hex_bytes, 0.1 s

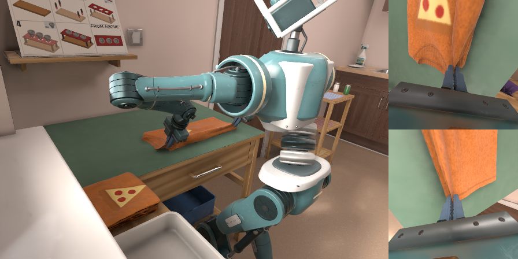R 250 483 1241, -30 89 35, -57 -46 67, 4. L -75 483 962, -31 88 35, 57 47 -68, 4. Base. Camera 516, 3 39 92, 100 -7 0

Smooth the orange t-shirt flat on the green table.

805809813800800800F248017FF8007E27F5806FFF800800800
